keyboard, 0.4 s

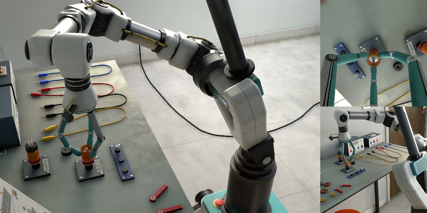R -189 696 789, 0 100 0, -77 0 64, 26, tips 0 -19 199, 16 10 199, -17 10 200. Camera 766, 0 57 82, 100 0 0

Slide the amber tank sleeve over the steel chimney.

> f6 x15 thumb 0 3 -1 index -4 -2 -2 middle 3 -2 -1
